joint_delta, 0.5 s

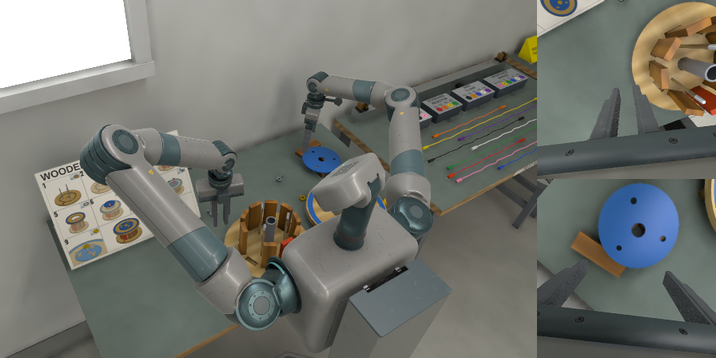R joints 107 43 -124 69 -69 75 -23, 713 -436 954, -1 1 -100, -67 74 1, 128. L joints 133 25 -127 129 114 -56 68, 445 112 1038, 0 -1 -100, -27 -96 1, 22. Torso joints 699. Base. Camera -363 559 2115, 57 -43 -69, -54 -84 8

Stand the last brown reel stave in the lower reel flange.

R414452487324543466687500 L452595518506439430473500 B500500500
